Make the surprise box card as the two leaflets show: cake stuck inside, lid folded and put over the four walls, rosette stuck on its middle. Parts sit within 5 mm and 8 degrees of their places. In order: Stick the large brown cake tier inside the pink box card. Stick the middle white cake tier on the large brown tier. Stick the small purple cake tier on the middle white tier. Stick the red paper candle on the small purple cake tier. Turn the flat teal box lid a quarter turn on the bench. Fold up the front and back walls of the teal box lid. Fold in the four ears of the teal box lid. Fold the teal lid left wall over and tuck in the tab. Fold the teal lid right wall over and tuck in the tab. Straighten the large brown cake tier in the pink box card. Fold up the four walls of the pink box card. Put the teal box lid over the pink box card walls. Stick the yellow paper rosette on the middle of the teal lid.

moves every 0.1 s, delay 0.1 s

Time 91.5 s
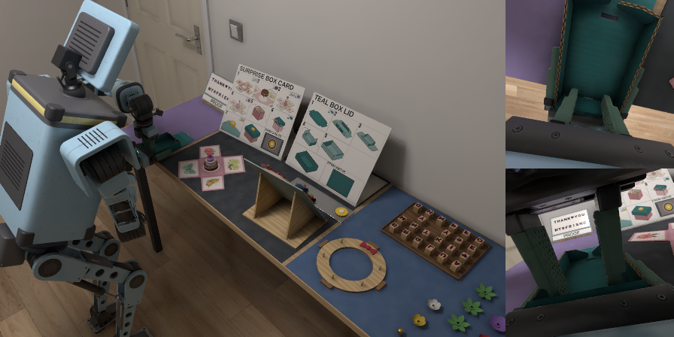C538 R402773641575500566566500425100e386784532 L389773630499600499567500425040e337722686

L495501495
hold
hold
L496504496
L496507496
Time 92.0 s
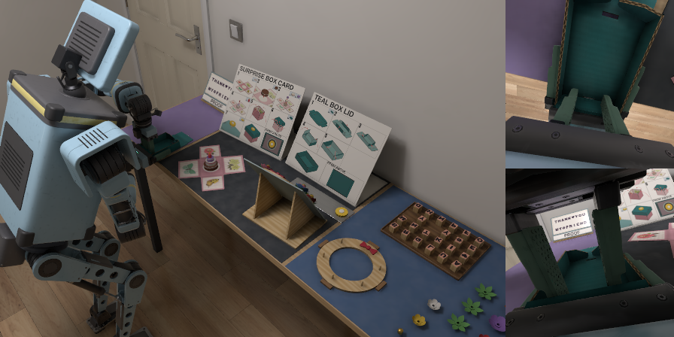C538 R402773641575500566566500425100e386784532 L388773629499600499567500426040e336722686

L496510496
L496511496
L496508496
hold
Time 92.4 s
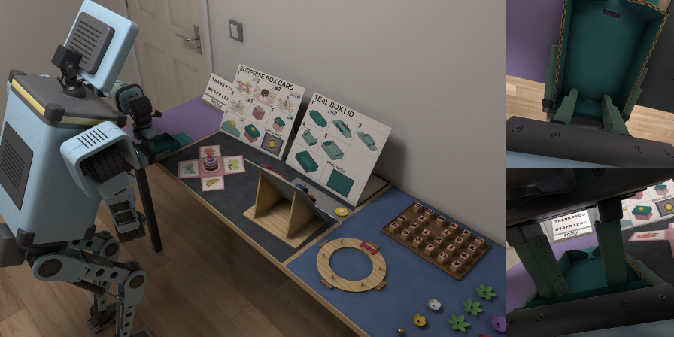C538 R402773641575500566566500425100e386784532 L389775629499600499567500426040e336723686

hold
L502501501500501501500
L508498507501502500500
L513497511501508499500
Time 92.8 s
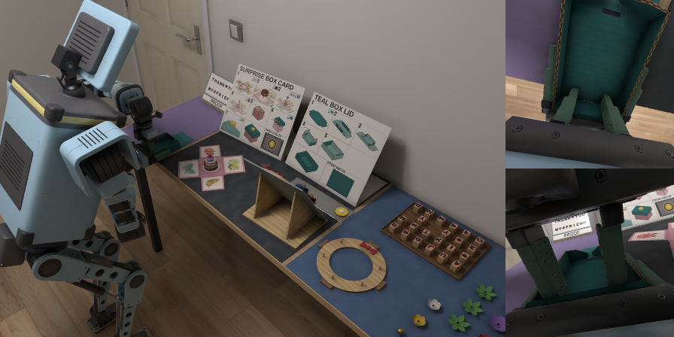C538 R402773641575500566566500425100e386784532 L389775630499600499566500425040e336723686

L512496510500516499500
L508497507500524500500
L505499504500531500500e502491501
L504500503500534500500e502491501
